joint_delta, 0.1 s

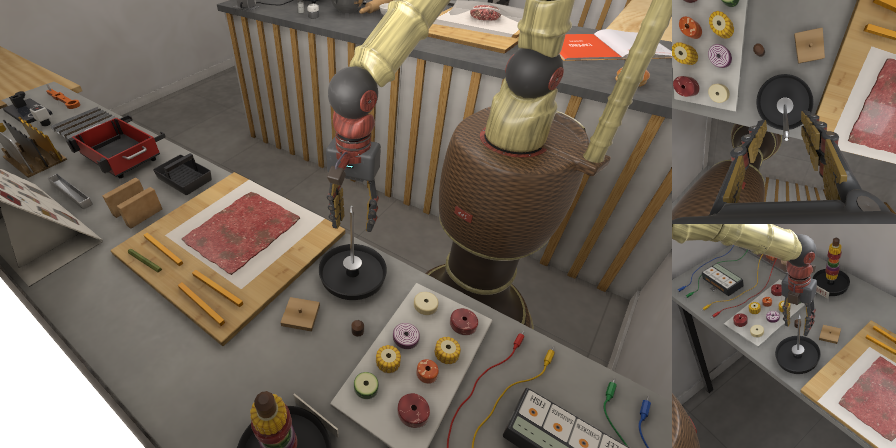R joints 0 7 41 78 0 54 149, 615 0 181, 0 0 -100, 51 -86 0, 57. Torso joints 258. Base. Camera 1024 493 759, -43 -59 -68, -78 62 -4

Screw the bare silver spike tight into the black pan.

R500505496498500501243500 B500500500
